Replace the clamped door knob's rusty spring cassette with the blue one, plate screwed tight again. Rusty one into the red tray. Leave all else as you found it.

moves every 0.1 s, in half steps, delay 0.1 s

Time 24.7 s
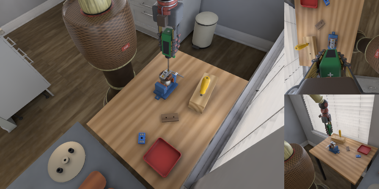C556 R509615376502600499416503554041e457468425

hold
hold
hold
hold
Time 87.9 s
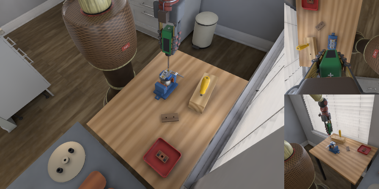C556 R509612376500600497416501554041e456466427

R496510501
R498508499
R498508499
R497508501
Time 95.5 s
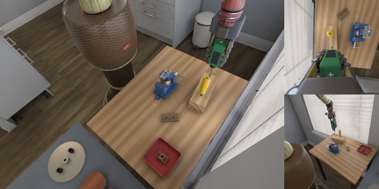C556 R555625366500600496415502553041e488489415

R496528499
R498528499
R497530501
R496536501
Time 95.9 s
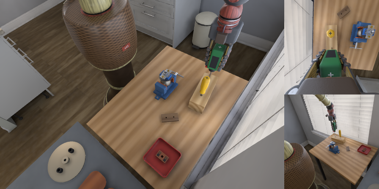C556 R555630365499600496415502553041e490492413

R496544501
R497550501
R497546501
R497532501
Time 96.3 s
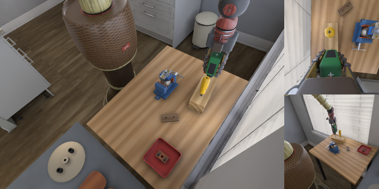C556 R555642365500600496415502553041e493497411

R496518501
R496512501501502498526
hold
R496500501500500500500
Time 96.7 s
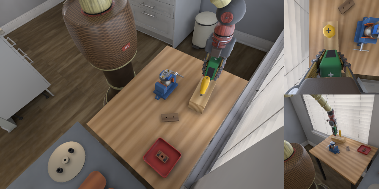C556 R555646365500600496416502554041e495501410

hold
hold
hold
hold
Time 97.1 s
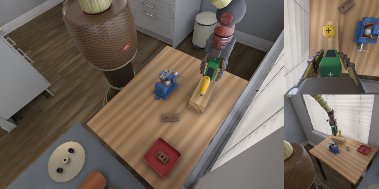C556 R555647365500600496416502553063e495502410

hold
hold
hold
R499484502503500499516
R503468505504500499500
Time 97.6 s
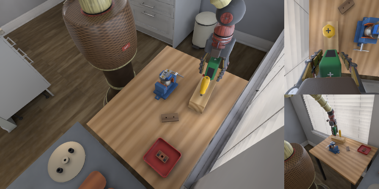C556 R555647366500600496416502553067e495502410

R503448505506502500500
R500434506506502500500
R499410502
R498394499
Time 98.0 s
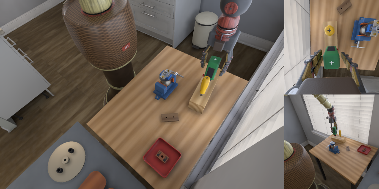C556 R556638367500600499416500554070e493497411

R498386499
R498396499
R498422499
R498450499502500501500
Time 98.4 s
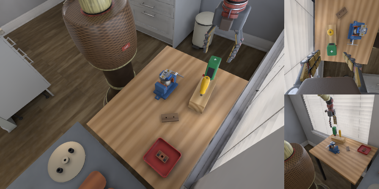C556 R556615367500600500416501554083e486486415

R498476499
hold
hold
hold
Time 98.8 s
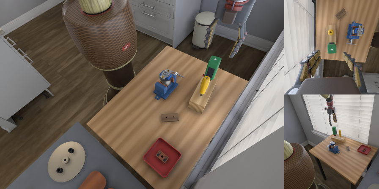C556 R556611367500600500416500554083e484483416

hold
hold
hold
hold
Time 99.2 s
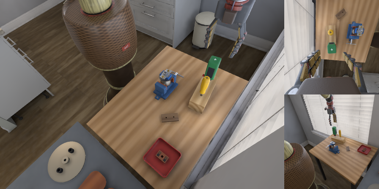C556 R556611367500600500416500554083e484483416

hold
hold
hold
hold
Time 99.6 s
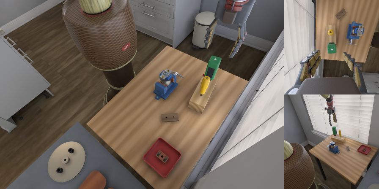C556 R556611367500600500416500554083e484483416

done
